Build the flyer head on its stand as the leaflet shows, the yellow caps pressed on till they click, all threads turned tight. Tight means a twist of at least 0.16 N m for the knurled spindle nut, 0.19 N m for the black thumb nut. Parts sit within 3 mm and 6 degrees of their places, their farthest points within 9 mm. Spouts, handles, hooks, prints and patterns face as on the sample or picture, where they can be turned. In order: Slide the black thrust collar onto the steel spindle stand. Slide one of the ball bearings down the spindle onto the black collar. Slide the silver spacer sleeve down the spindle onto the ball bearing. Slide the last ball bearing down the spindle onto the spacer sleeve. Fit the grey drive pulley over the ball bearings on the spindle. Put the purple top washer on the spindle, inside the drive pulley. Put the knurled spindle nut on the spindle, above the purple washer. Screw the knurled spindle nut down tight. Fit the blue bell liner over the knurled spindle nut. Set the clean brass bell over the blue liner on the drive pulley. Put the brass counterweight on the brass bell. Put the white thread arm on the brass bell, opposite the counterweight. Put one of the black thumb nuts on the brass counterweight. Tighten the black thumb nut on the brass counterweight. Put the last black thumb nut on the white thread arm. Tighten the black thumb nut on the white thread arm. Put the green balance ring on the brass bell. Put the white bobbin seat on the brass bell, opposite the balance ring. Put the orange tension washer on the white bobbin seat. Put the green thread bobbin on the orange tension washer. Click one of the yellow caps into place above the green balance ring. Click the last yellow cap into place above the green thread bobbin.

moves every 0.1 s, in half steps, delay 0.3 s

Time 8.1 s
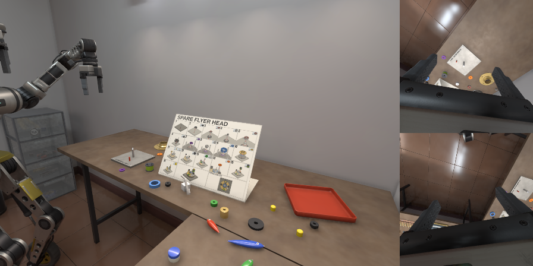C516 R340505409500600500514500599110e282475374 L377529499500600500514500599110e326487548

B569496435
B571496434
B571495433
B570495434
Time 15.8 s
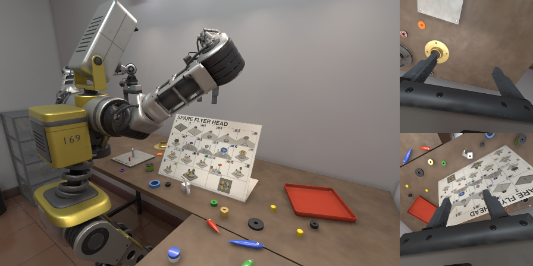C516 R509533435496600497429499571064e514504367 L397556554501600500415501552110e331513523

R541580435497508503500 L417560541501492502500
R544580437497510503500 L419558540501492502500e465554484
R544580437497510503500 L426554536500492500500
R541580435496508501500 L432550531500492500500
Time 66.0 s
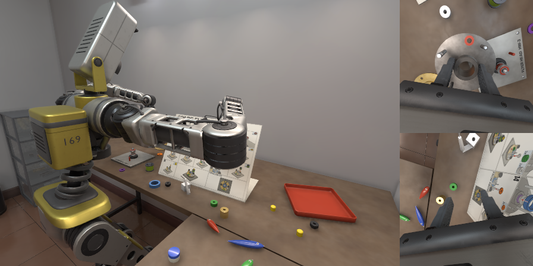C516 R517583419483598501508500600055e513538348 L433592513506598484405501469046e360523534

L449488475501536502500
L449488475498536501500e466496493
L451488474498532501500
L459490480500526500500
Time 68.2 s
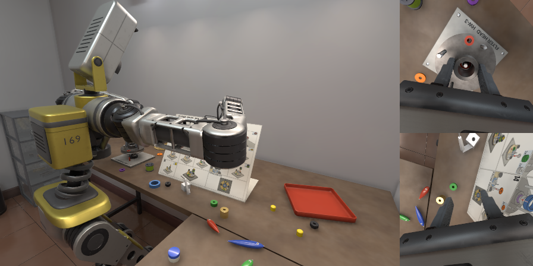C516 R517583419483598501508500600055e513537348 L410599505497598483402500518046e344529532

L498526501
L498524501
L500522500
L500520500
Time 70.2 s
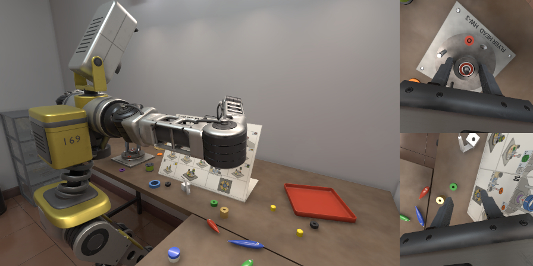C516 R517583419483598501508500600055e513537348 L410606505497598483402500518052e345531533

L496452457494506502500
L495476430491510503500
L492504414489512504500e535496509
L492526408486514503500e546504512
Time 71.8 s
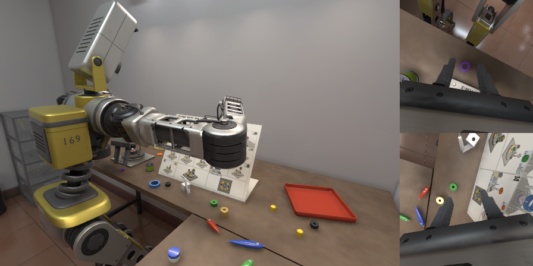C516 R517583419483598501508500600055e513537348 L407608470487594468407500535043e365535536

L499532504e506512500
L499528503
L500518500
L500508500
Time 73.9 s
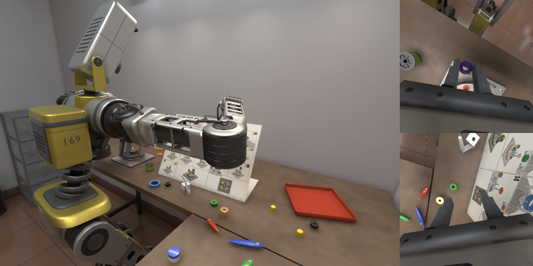C516 R517583419483598501508500600055e513537348 L409599484490594467405501531025e352530534

L505482532
L503492516
hold
L500500500
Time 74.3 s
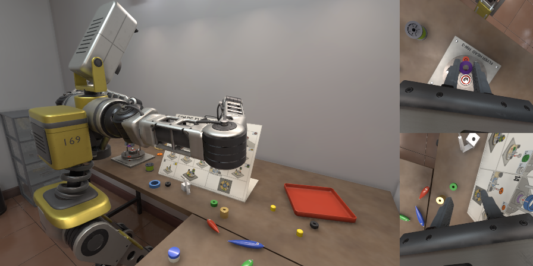C516 R517583419483598501508500600055e513538348 L411592496491594467403500526025e347527533

hold
hold
L500502506
L499506515
L496510527
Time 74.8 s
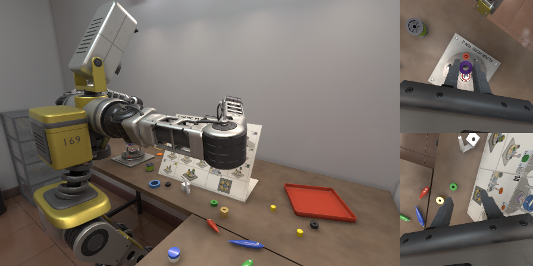C516 R517583419483598501508500600055e513538348 L411592497491594467403500526025e347527533

L496512533
L497518528
L499524517
L501524508
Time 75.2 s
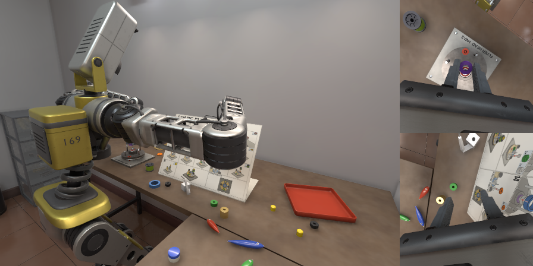C516 R517583419483598501508500600055e513538348 L410594502491594467403500526025e345528533

L501518502502500499500
L500516500
L500516500
L500516500
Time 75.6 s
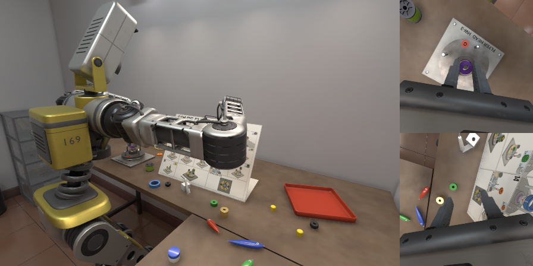C516 R517583419483598501508500600055e513538348 L410599505491594467403500526025e346530533

L500514500
L500508500
L500504500
hold
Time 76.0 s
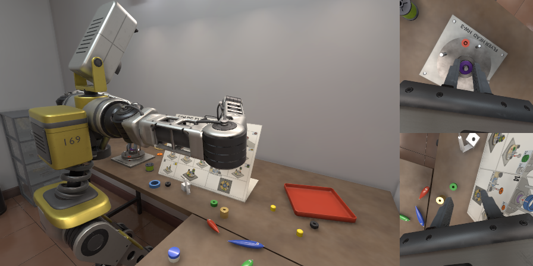C516 R517583419483598501508500600055e513538348 L410602505491594467403500526025e346532533

hold
L500500500
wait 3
L500500500500500500510
L500500500500500500508
hold
hold
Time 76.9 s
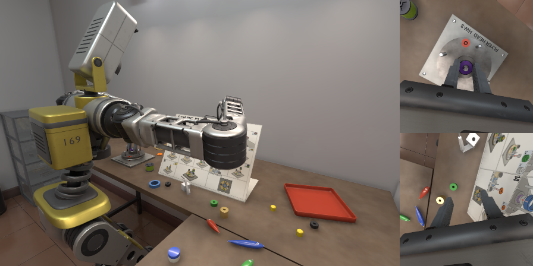C516 R517583419483598501508500600055e513538348 L410602505491594467403500526033e346532533

L500496500
L500486500
L506468500500496500500
L520448502500490500500
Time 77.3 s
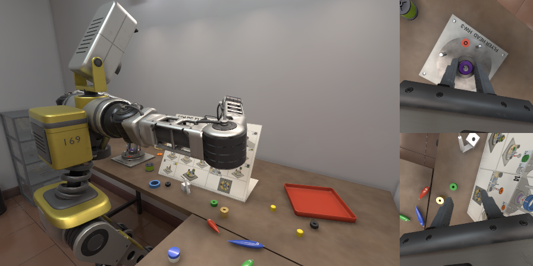C516 R517583419483598501508500600055e513538348 L410602505491594467403500526033e346532533

L540448506500482500512
L565472510498474501500
L580496511498466501500
L586506511500462500500e562492509
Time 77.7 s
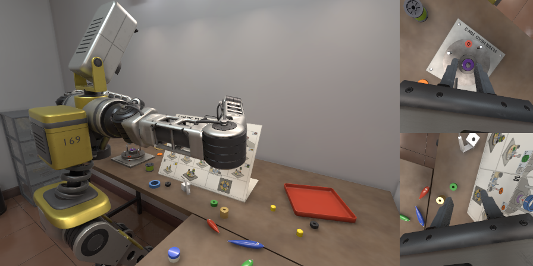C516 R517583419483599501508500600055e513538348 L415592505494594467402500518045e348528533

L586508511501462497500e561492505
L585508514501464497500
L583510514500464500500
L585508514500462500500
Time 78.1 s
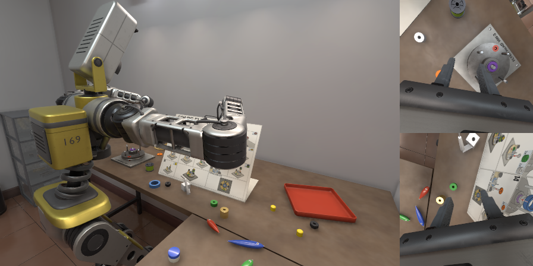C516 R517583419483599501508500600055e513538348 L433592508503594466400500491045e361527535

L585508514499462498500
L584508512501464497500
L584510512502464499500
L586508511500462500500
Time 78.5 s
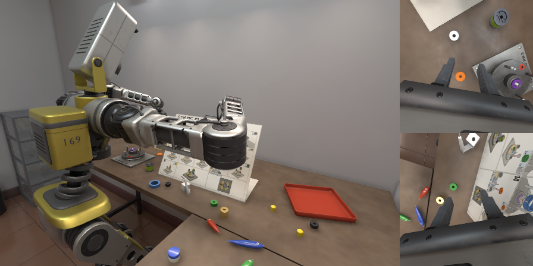C516 R517583419483599501508500600055e513538348 L452594511512594468407500464045e375528535

L587508509500462500500e568500481
L587508509502464499500e568500477
L587508507501464497500e567500473
L588508504499462498500e568506469
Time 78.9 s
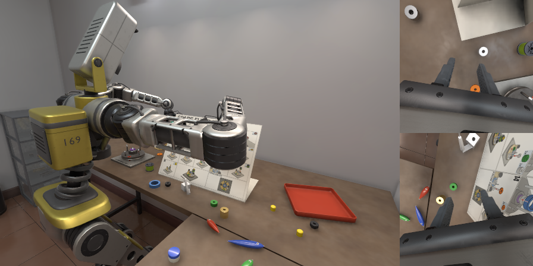C516 R517583419483599501508500600055e513538348 L471596513520594472421499439045e389529532

L590506503502462499500
L590506499502464499500
L588510498500464500500
L584516499500466500500
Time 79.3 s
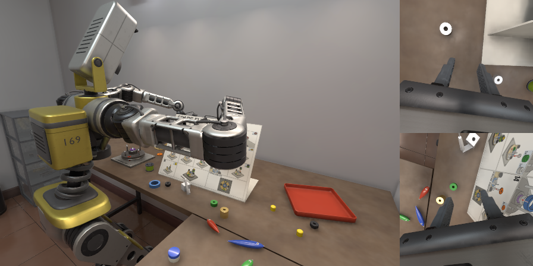C516 R517583419483599501508501600055e513538348 L490598514527594480441500419045e405530524

L568522500502472499500
L538526500502484499500
L511524501
L501514502
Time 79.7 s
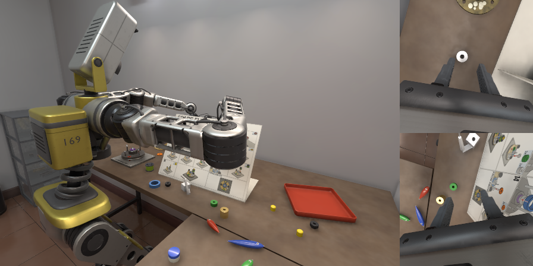C516 R517583419483599501508500600055e513538348 L508601514531594487463499407045e421536512

hold
hold
L500508500
L501520502
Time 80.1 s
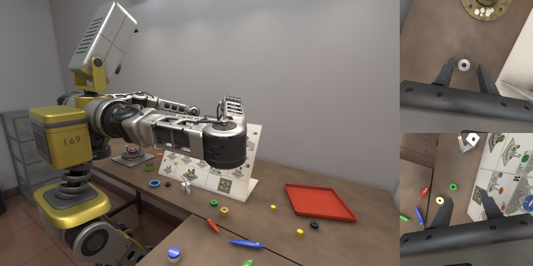C516 R517583419483599501508500600055e513538348 L510604514532594488465500406045e422538510

L501534502
L501540502
L500532500
L500520500
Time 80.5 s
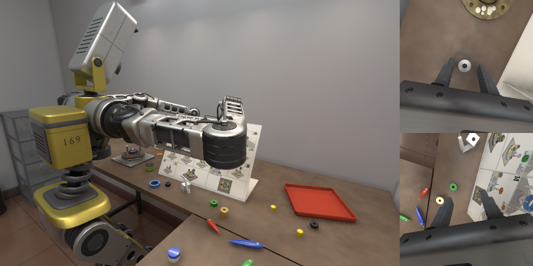C516 R517583419483598501508500600055e513538348 L510608514532594488465500406045e423541509

L500510500
hold
hold
L500500500500500500460
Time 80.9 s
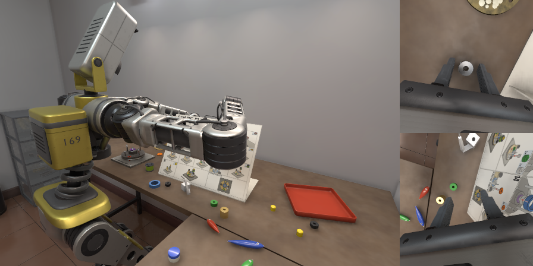C516 R517583419483598501508500600055e513538348 L510613514532594488465500406045e423544508

L500500500500500500460
L500500500500500500463
hold
hold
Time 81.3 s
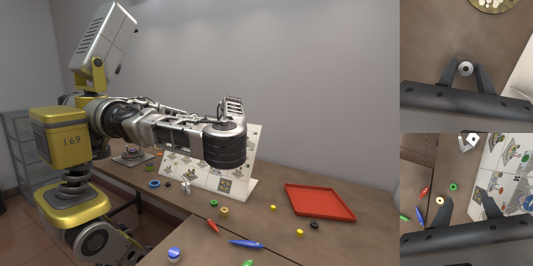C516 R517583419483598501508500600055e513538348 L510614514532594488465500406028e423544508

hold
L500488500
L496474499
L478456499
L455446498
L427456495500502500500
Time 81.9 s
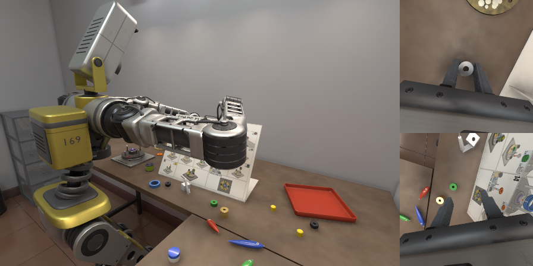C516 R517583419483598501508500600055e513538348 L509611514532594488465500406028e423542509

L404474492
L395482489498504501500e410446553
L395484489498504501500
L396484491
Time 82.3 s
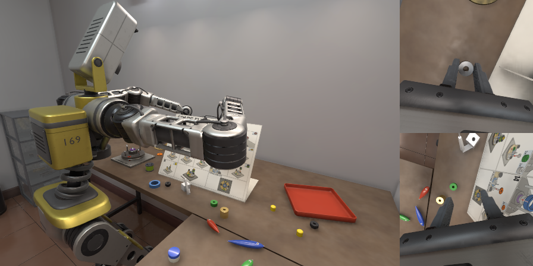C516 R517583419483598501508500600055e513538348 L495602513532594489464501407028e408529522

L396482491500502500500
L396482491500504500500
L396484491
L396484491499504503500
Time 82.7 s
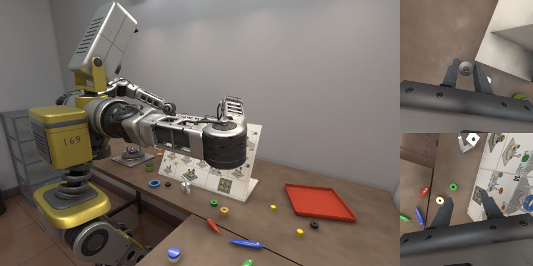C516 R517583419483598501508500600055e513538348 L472598511532594488462501407028e388520530

L396484491e401480502
L396484491
L398484490500504500500e388510493
L405484494e391532490
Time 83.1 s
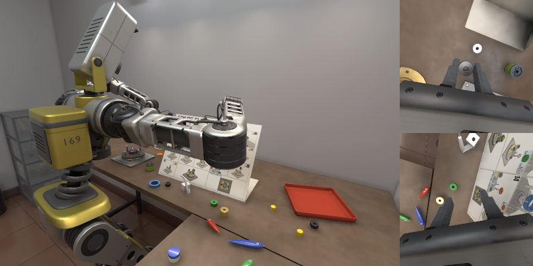C516 R517583419483598501508500600055e513538348 L449595509532594486460500408028e367515532

L417486497501502502500
L440492497
L463496498501502502500
L483498499
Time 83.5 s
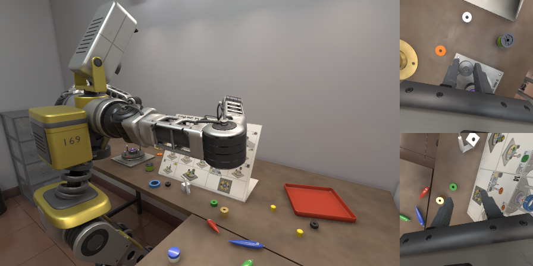C516 R517583419483598501508500600055e513538348 L428591507532594486459500409028e343519530

hold
hold
hold
hold
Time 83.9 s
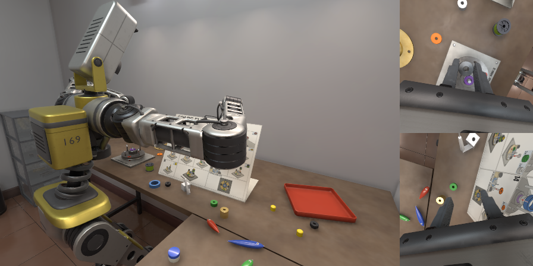C516 R517583419483598501508500600055e513538348 L423590506531594486458500409028e337521528

L492500501
L481502500
L464504500e455532486
L453506497
L457514498
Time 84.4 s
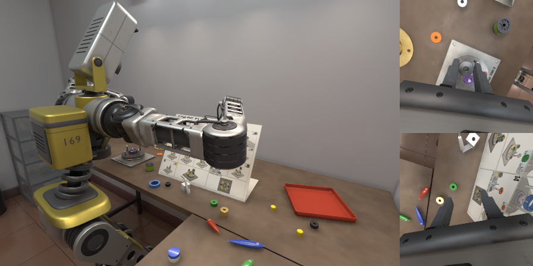C516 R517583419483598501508500600055e513538348 L421591506531594486458500409028e335522527

L472522497
L487526498e484522495
L496524499e498518501
L498518501
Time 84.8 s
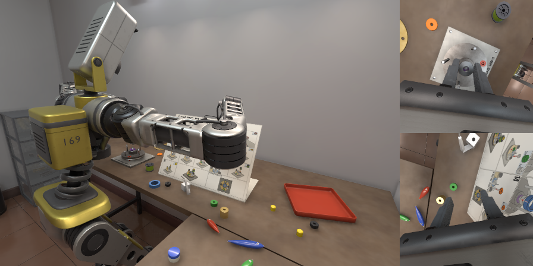C516 R517583419483598501508500600055e513538348 L413594506531594486458500409028e325529523

L501512502
hold
hold
hold
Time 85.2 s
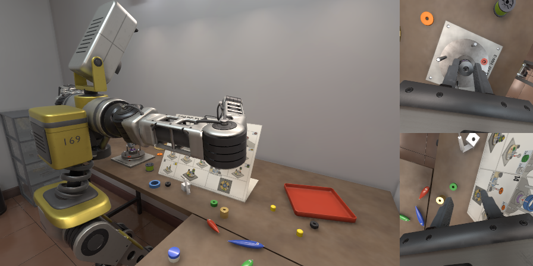C516 R517583419483598501508500600055e513538348 L412597505531594486458500409028e325531523

L500500500
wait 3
L501500502500500500510
L501500502500500500506
hold
hold
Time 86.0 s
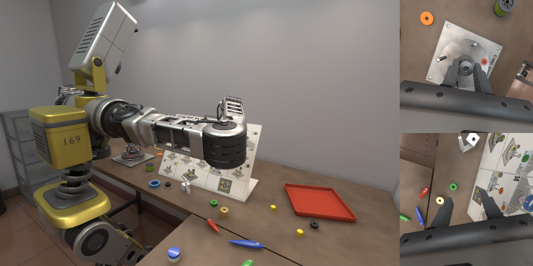C516 R517583419483598501508500600055e513538348 L412597505531594486458500409028e325531523

L499500498501500504500
L498502501507500515500
L496502501512500523500
L496502501513500527500
